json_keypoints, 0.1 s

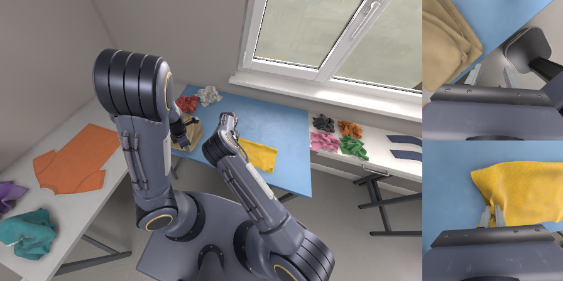R 523 59 810, 0 -18 -98, 0 -98 18, 10. L 359 266 942, 6 -6 -100, -71 -70 0, 51. Base. Camera 40 24 1554, 53 18 -83, 32 -95 0
{"right": {"points": [523.5, 79.9, 927.6, 523.2, 73.4, 806.9, 523.3, 43.8, 812.2]}, "left": {"points": [351.7, 273.4, 1061.7, 333.6, 240.6, 942.2, 384.2, 290.8, 942.0]}, "base": [0.0, 0.0, 0.000]}

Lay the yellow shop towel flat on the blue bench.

{"right": {"points": [523.8, 65.8, 943.2, 523.7, 65.9, 822.5, 523.8, 40.6, 825.2]}, "left": {"points": [351.5, 273.8, 1061.6, 333.5, 241.0, 942.1, 384.1, 291.1, 941.9]}, "base": [-0.1, 0.0, 0.000]}
